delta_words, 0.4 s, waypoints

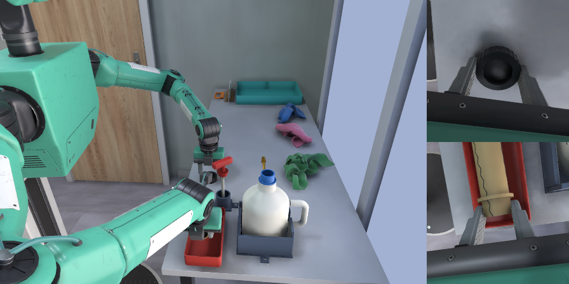R -48 587 578, 4 90 44, 100 0 -9, 36. L -34 669 952, -1 100 -1, 100 1 -8, 56. Base. Camera 685, -1 48 88, 100 3 0

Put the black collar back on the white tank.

R right 0 tipaway 0 close 12 L up 37 away 1 ccw 4 close 12 B500500500
